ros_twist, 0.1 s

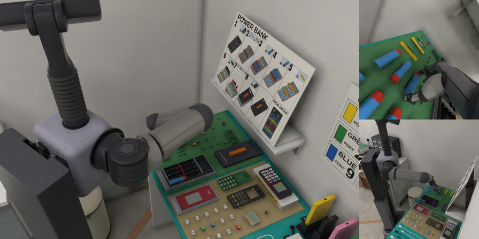R 486 7 20, 1 0 -100, 88 -48 1, 40, tips 12 4 105, 13 78 107, 5 37 60, -8 34 53. Base. Camera -285 -596 1052, 59 45 -67, 61 -79 0

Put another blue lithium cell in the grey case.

twist: {linear: {x: -0.072, y: -0.056, z: 0.086}, angular: {x: 0.00, y: 0.00, z: 0.00}}
gripper: {position: 0.025}
thumb: {thumb_x: 0.000, thumb_y: 0.000, thumb_z: 0.000}
index: {index_x: 0.000, index_y: 0.000, index_z: 0.000}
middle: {middle_x: 0.000, middle_y: 0.000, middle_z: 0.000}
ring: {ring_x: 0.000, ring_y: 0.000, ring_z: -0.015}
cmd_vel: {linear: {x: 0.000, y: 0.000}, angular: {z: 0.00}}
